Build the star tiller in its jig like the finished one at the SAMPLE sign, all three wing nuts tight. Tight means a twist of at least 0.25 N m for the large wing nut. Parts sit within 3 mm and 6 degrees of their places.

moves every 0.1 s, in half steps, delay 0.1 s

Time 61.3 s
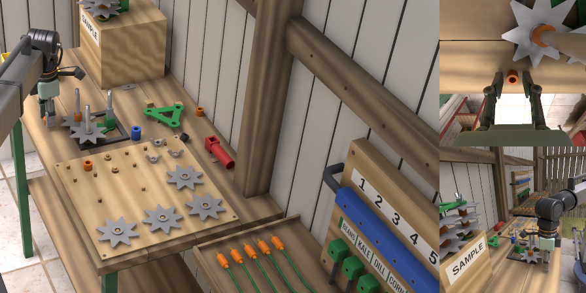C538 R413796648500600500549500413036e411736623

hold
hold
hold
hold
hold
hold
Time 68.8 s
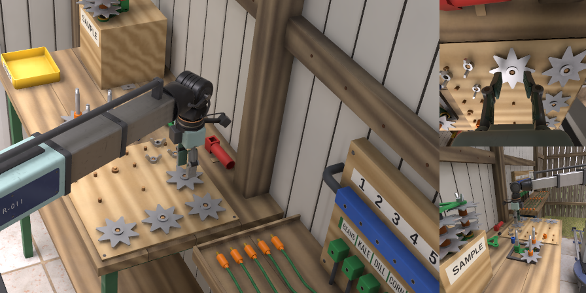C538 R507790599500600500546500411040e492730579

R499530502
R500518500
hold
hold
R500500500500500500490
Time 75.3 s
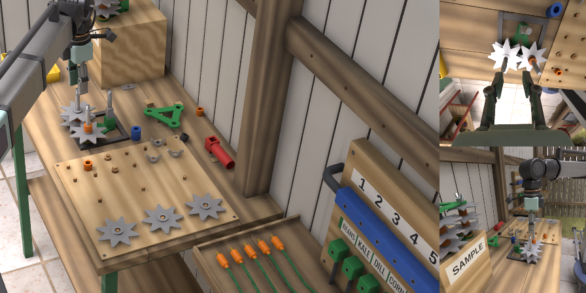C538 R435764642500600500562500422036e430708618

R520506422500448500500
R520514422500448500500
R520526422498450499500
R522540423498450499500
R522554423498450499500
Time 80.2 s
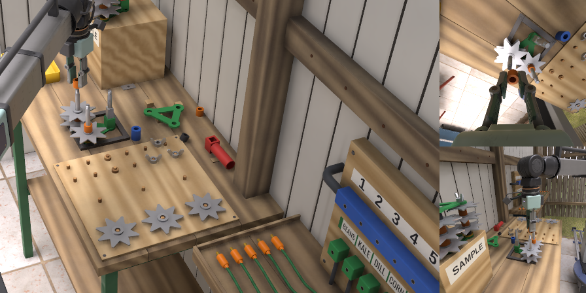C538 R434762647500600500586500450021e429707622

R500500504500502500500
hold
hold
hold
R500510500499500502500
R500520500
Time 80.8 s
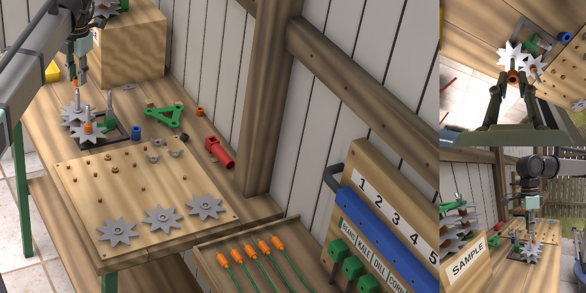C538 R433763648500600500586500448021e428707624

R500532500
R500536500
R500540500
R500546500
R500560500
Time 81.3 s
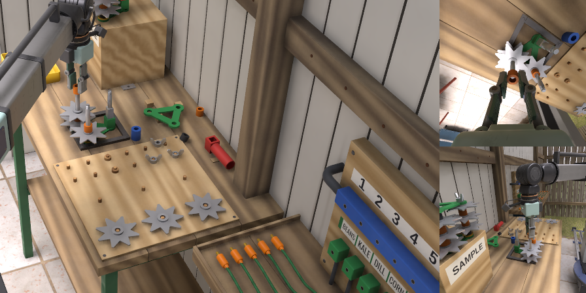C538 R433769648499600500586500448021e429712624

R500568500
R500562500
R500550500
R500528500
hold
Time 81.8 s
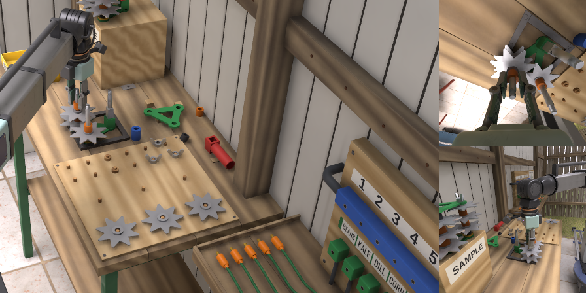C538 R433782648499600499586500448021e429723624

hold
hold
R500502500500500500511
hold
hold
hold
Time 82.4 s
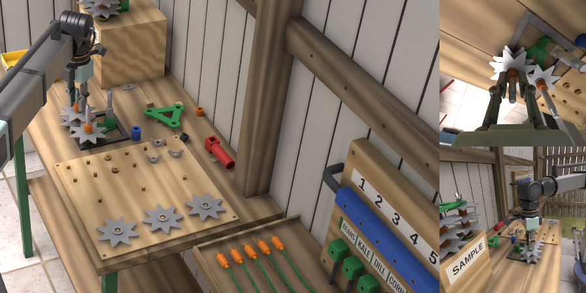C538 R433783648499600500586500448027e429725624

R500490500
R500474500
R502444496
R502412492
R510400474500502500508
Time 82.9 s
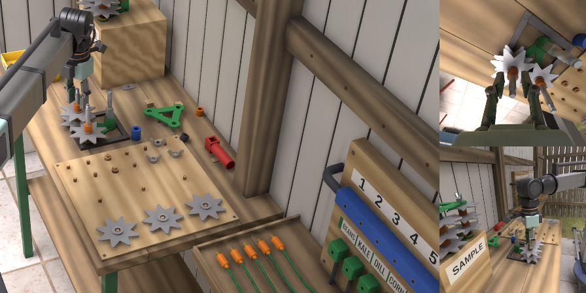C538 R433779648499600500586500448032e429722624

R519412444500506500500
R533442411500510500500
R541472385500514500500
R546494372500514500500
R548510367500514500500
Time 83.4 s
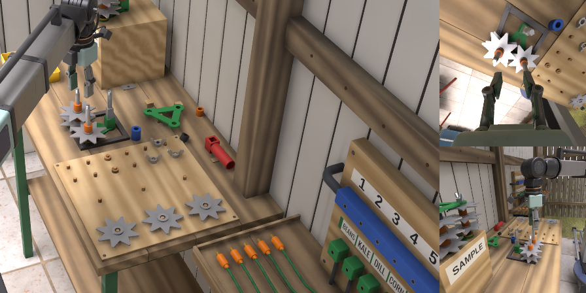C538 R438763636499600500583501444040e433708612

R548522367498514499500
R547532369498516499500
R546538370498516499500
R546540370500514500500
R546540370500514500500
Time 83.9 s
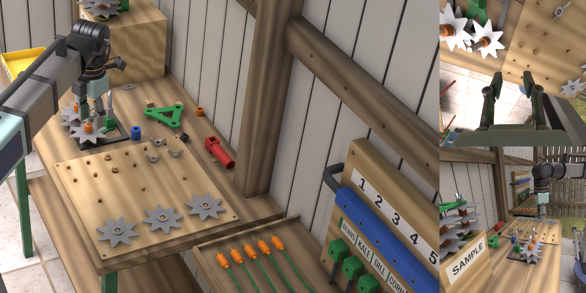C538 R448768608499600500577500436040e440712585

R546540370500514500500
R546540370498514499500
R546538370499514497500
R546540370499514497500
R546540370498514499500
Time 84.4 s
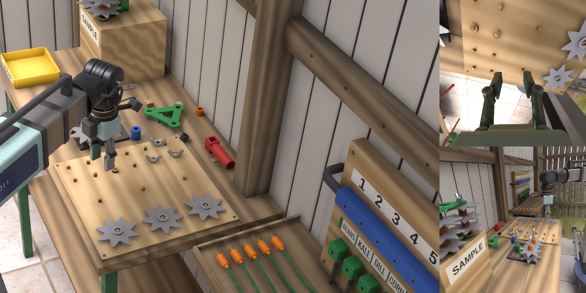C538 R458776581499600500570501428040e447719559

R546540372500514500500
R545540374500514500500
R539534389501514498500
R530526413498510499500
R518516446498506499500
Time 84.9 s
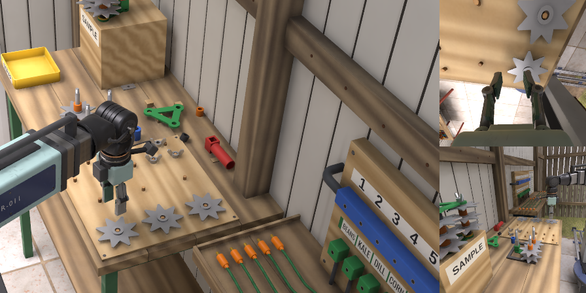C538 R468785554499600501562501421040e453726534

R510508474
hold
hold
hold
R499506502
R499514502
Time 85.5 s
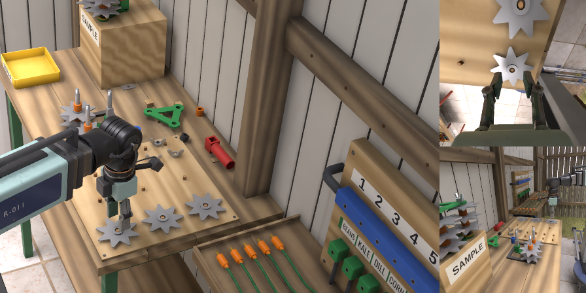C538 R471787547500600500560500420040e455727528

R499528502
R499538502
R500536500
R500530500
hold
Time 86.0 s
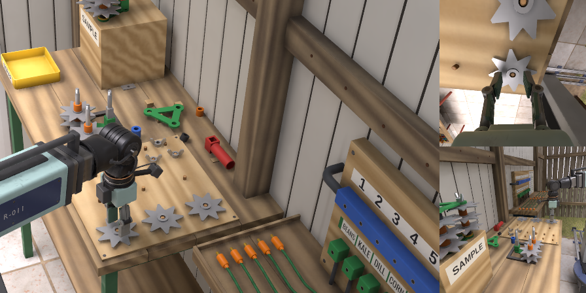C538 R470792548500600500560500420040e455732529

hold
hold
R500500500500500500472
hold
hold
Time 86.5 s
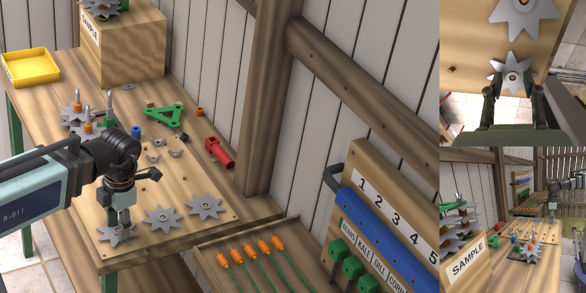C538 R470794548500600500560500420036e455733529

hold
R500502500
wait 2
R500486500
R498466504
R493442517500502500500
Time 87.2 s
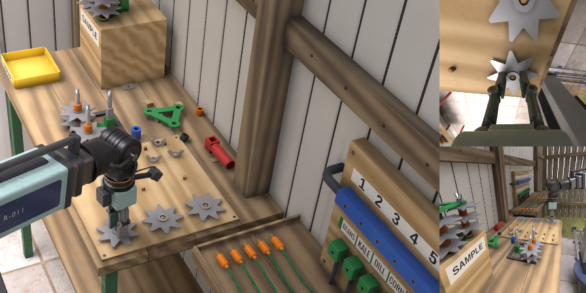C538 R470793548500600500560500420025e455733529

R487428536
R477432570500504500500
R468442599500506500500
R462450618500506500500
R459454628500508500500
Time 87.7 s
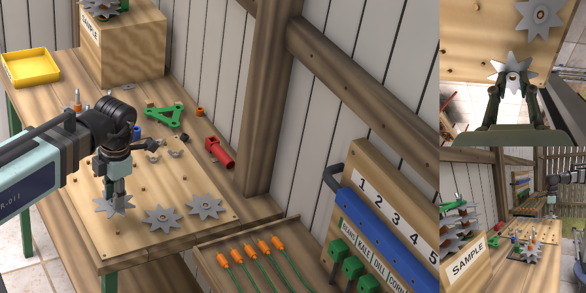C538 R466780560500600500557500418025e453723537

R459456628
R458456630502508501500
R459456628502508501500
R459456628502508501500
R459456628500506500500
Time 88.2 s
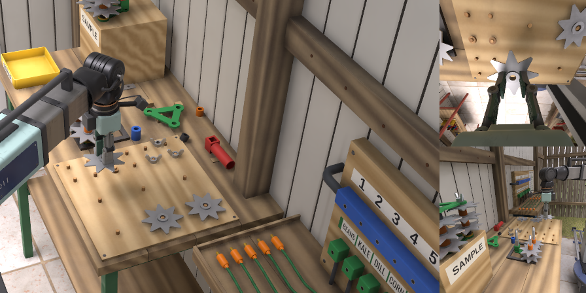C538 R458771587500600500553500415025e447715562

R458458630500506500500
R457464632500508500500
R457472632502508501500
R457484632502508501500
R458490625502506501500
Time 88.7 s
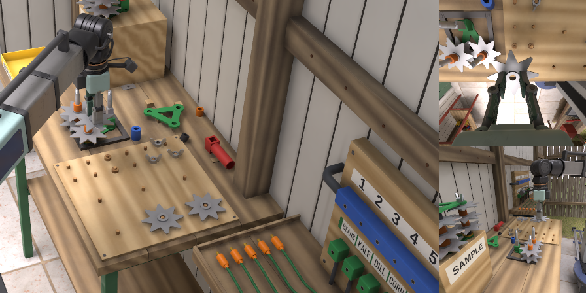C538 R448763614500600500548499412025e441708588

R466496602500506500500
R476498573
R487500541
hold
hold
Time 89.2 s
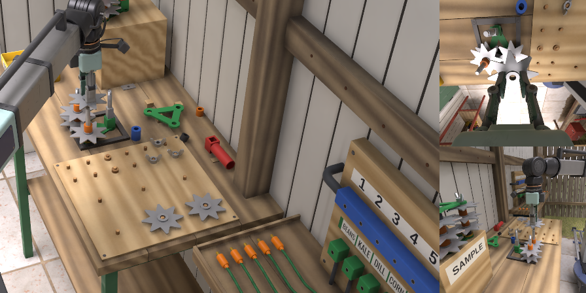C538 R443763632500600499546499411025e436707608

hold
R500508500502504501500
R500516500502508501500
R500528500
R500534500500506500500
R500540500
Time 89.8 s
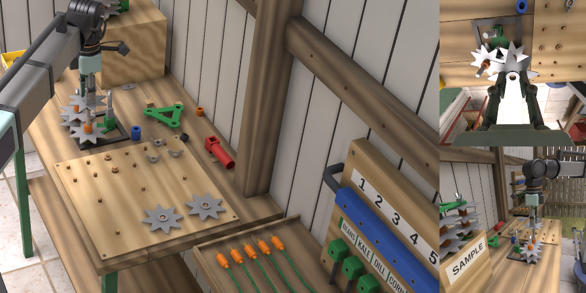C538 R443765632500600500543500410025e436709608

R500542500
R500554500
R501564498
R500560500
R500546500
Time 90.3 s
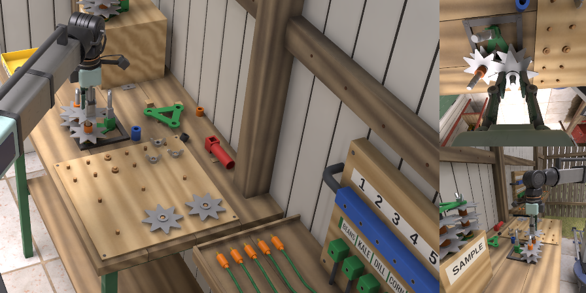C538 R443775632500600500542500409025e436718608

R500526500
hold
hold
hold
R500500500499500502511
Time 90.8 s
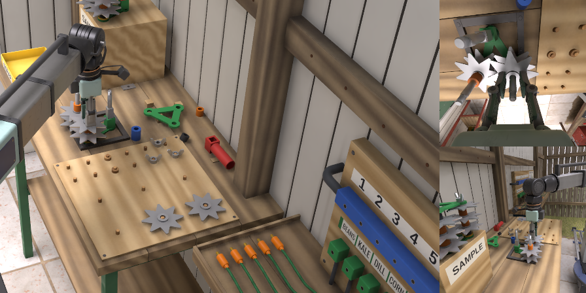C538 R443782632500600500542500409025e436724608

hold
hold
hold
R500498500
R500484500
R502466501501500498500
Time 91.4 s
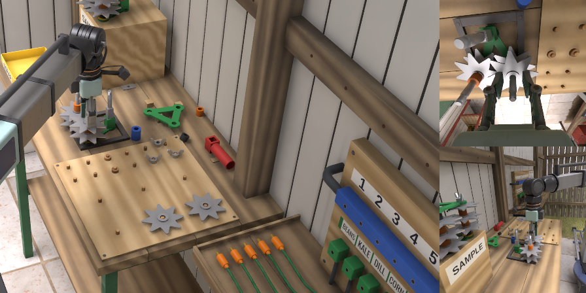C538 R443781632499600500542500409036e436724608

R512438507502500496500
R528420515503500495496
R559414530505500491500
R585422545505500487500
R603438557507500483500
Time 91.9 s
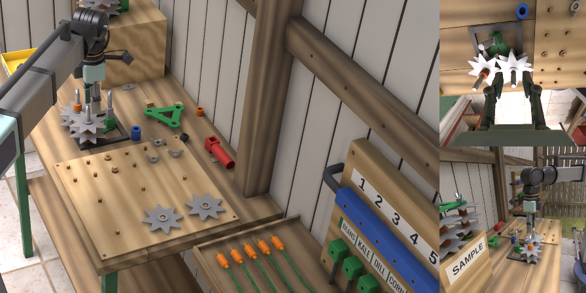C538 R447769634502600501542500409035e439713609

R614452563509500480500
R620472564510500478500
R622492565510500478500
R621516567509500480500
R617536565509500480500
